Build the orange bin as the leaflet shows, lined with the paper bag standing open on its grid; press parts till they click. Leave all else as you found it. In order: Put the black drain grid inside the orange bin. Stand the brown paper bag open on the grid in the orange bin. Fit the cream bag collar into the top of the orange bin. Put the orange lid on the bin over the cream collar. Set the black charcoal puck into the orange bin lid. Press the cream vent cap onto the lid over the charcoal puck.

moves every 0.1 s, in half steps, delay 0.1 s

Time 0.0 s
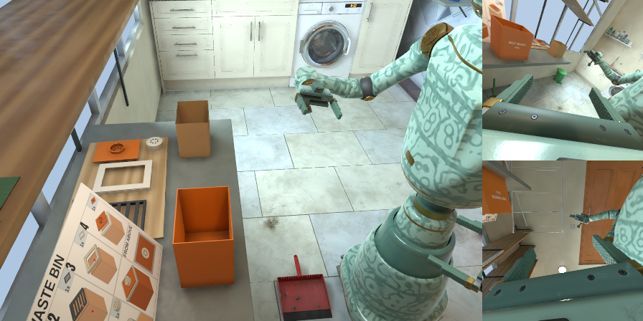C539 R563635483511507401597522513110e623653558 L604637364436514576572476565110e699644360

hold
R509512505502500500500
R522532514504498500500
R539554524510496501500
R552572530516496500500
R558584536520494500500
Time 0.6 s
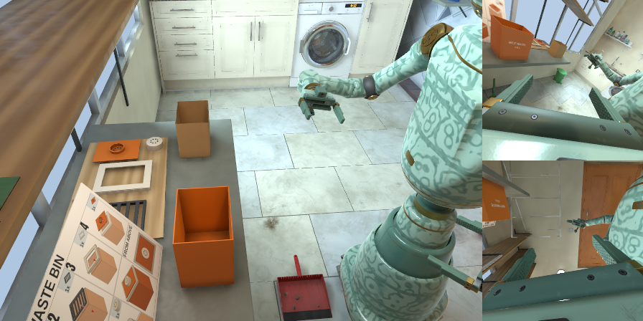C539 R568643486513512402596522515110e628653561 L604637364436514576572476565110e699644360

R561590537522492500500
R561590537524492499500
R561588537524492499500e546488533
R561590537526492501500e544488529
R563590539526490501500e539484528
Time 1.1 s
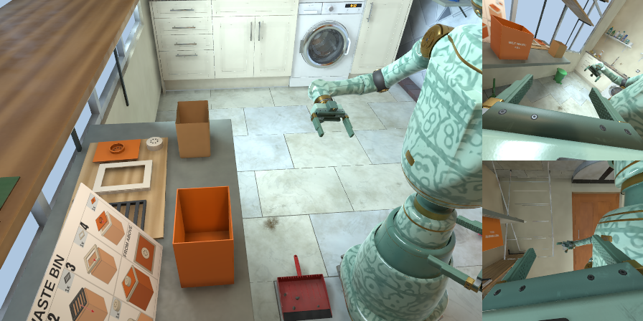C539 R585669497519534408595517525110e643650572 L604637364436514576572476565110e699644360

R561588539526490501500
R561590539528492501500
R561590539528492501500
R561588539528490501500
R559588540526490501500
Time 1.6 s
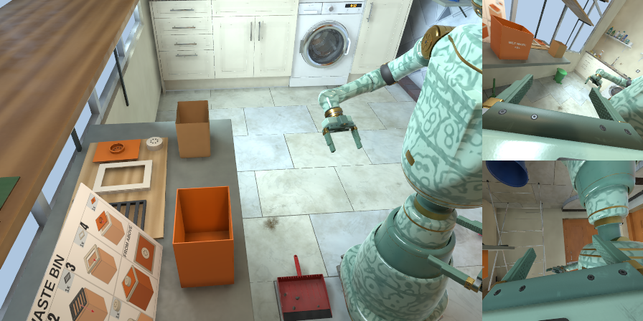C539 R600693507525555420593511536110e652645579 L604637364436514576572476565110e699644360

R559588540526492501500
R559588542526492501500e529496505
R559588542524492501500
R559586540522492501500
R557582538520494502500
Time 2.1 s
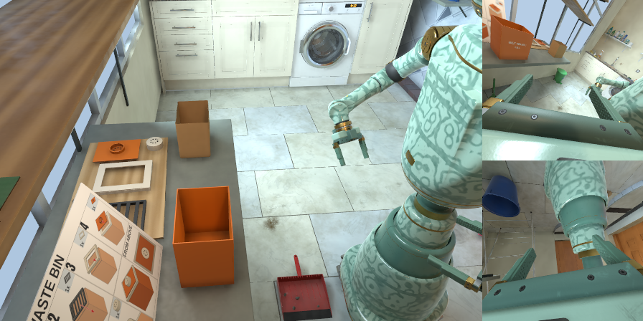C539 R615716518529571435590503544110e659644580 L604637364436514576572476565110e699643360

R550572533516496502500
R541558526512496503500
R526534517
R511514507504500500500
R500502502
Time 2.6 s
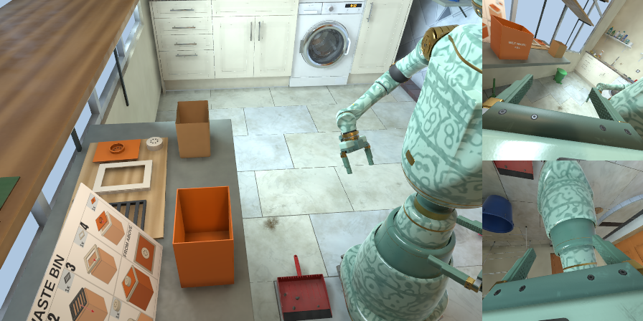C539 R624729523530576443589500546110e662645579 L604637364436514576572476565110e699643360

hold
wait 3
L500498498498500502500
L497500494496498504500
L493500489491496509500
L486502483486494516500e498500496
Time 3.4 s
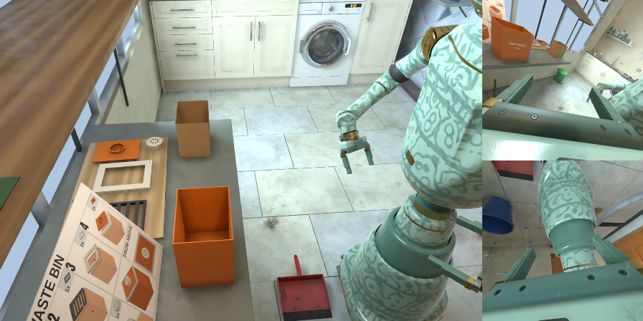C539 R624729523530577443589500546110e662645579 L604637363436514575572477566110e699644360

L481500478482492522500e499498494
L479502472477490525500e497498494
L476502464471488529500e495500494
L473502459466486534500e493500495
L470502451460484537500e493500493
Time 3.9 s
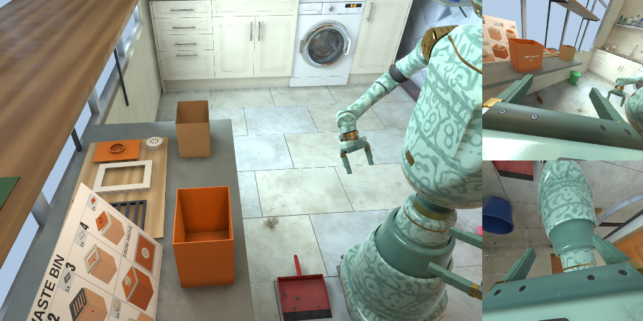C539 R624729523530577443589500546110e662645580 L599637357428514568569504573110e698643359

L468500445454482537500e493498491
L465500440448480540500e491498489
L453498439442480543500e480502486
L422490473456488537500e453516477
L392478538487508524500e420526467
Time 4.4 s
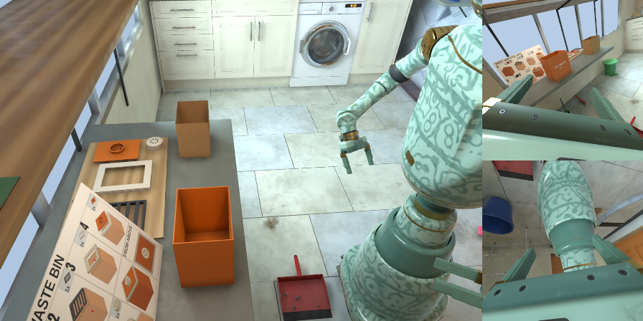C539 R624729523530577443589500546110e662645580 L589638343414510550546557568110e695643356

L380462594513524509500e399528463
L387450622520532500500e389520462
L402442634519536494500e385510465
L420444644519538488500e386500471
L438452650516538480500e389494476
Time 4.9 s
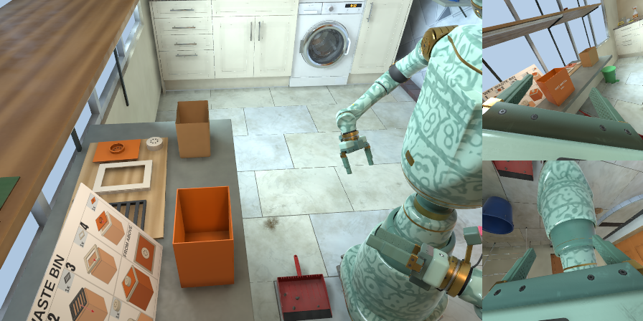C539 R624729523530577443589500546110e662645580 L562628363424500565552559561110e670649347

L459464654511540471500e391488482
L479474653504540463500e394482486
L494484646497536458500e398472489
L505494636491530453500e402464489
L514500619482524452500e408454490
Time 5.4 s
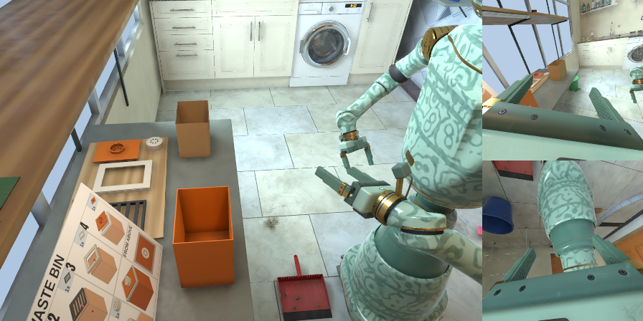C539 R624729523530577443589500546110e662645580 L551619405454514588585534539110e638643342

L519508600477516454500e416446489
L521516580473506455500e424438488
L519524560469496455500e434434487
L514526537465486460500e442430488
L512528517466478464500e454426487
